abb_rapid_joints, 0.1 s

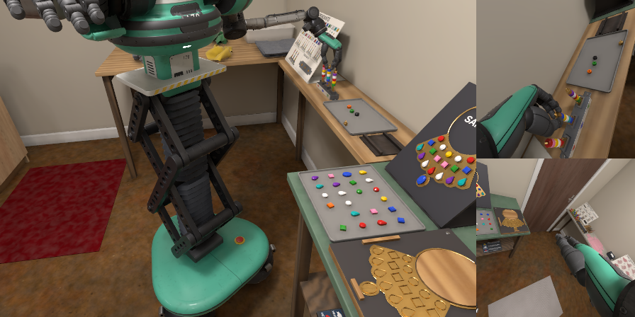R joints 66 111 -33 127 103 -76 25, 342 -377 1263, 0 0 -100, 100 0 0, 30, tips 55 104 74, 27 143 97, 5 153 102, -18 145 97, -40 123 85. L joints -46 28 72 90 79 -66 -45, 107 688 917, 0 1 -100, -96 -28 0, 5, tips 15 -36 124, 21 -58 126, 4 -54 125, -13 -50 122, -28 -52 109. Torso joints 353. Base. Camera 799 -507 1334, -62 57 -55, 70 72 -4
T_ROB_R: MoveAbsJ [66.1,110.7,-33.4,126.8,102.5,-75.6,24.7], vmax, fine, tool0;
T_ROB_R: g_MoveTo 29.5;
T_ROB_R: Set_thumb [55.2,103.7,74.4];
T_ROB_R: Set_index [26.6,143.1,97.2];
T_ROB_R: Set_middle [4.5,153.3,102.2];
T_ROB_R: Set_ring [-17.6,144.7,97.3];
T_ROB_R: Set_little [-39.8,122.6,85.4];
T_ROB_L: MoveAbsJ [-46.5,28.1,71.8,90.3,79.1,-66.0,-45.0], vmax, fine, tool0;
T_ROB_L: g_MoveTo 5.3;
T_ROB_L: Set_thumb [14.8,-35.8,124.0];
T_ROB_L: Set_index [20.9,-58.4,126.0];
T_ROB_L: Set_middle [3.8,-53.6,124.6];
T_ROB_L: Set_ring [-12.8,-50.2,121.9];
T_ROB_L: Set_little [-27.9,-52.1,109.3];
Set_torso [353.0];
Set_base [0.0,0.0,0.0];

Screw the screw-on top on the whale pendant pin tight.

T_ROB_R: MoveAbsJ [66.0,110.6,-33.3,126.8,102.5,-75.6,24.8], vmax, fine, tool0;
T_ROB_R: g_MoveTo 29.4;
T_ROB_R: Set_index [26.7,143.2,97.1];
T_ROB_R: Set_middle [4.5,153.4,101.3];
T_ROB_R: Set_ring [-17.8,144.4,97.8];
T_ROB_R: Set_little [-39.9,122.6,85.3];
T_ROB_L: MoveAbsJ [-45.8,31.4,71.8,85.0,84.4,-70.4,-56.2], vmax, fine, tool0;
T_ROB_L: g_MoveTo 0.0;
T_ROB_L: Set_thumb [15.8,-46.8,121.0];
T_ROB_L: Set_index [20.9,-48.4,123.0];
T_ROB_L: Set_middle [3.8,-51.4,123.7];
T_ROB_L: Set_ring [-12.8,-50.0,121.9];
T_ROB_L: Set_little [-27.8,-52.3,109.3];
